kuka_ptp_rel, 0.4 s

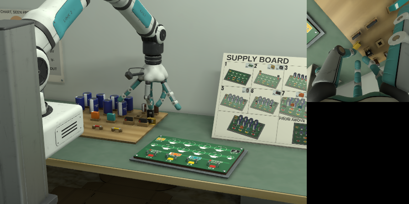R joints 9 51 76 1 54 -7, 700 -93 83, -1 1 -100, 100 -3 -1, 24, tips 0 -20 146, 113 -37 129, 12 16 147, -12 16 146, -109 -35 133. Torso joints 702. Base. Camera -863 -684 607, 89 34 -30, 35 -94 -1

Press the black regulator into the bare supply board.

PTP_REL {A1 -2.25, A2 5.84, A3 -9.56, A4 -0.58, A5 3.70, A6 1.74}
GRIP(24.1)
SET_little({little_x 0.0, little_y 0.2, little_z 0.6})
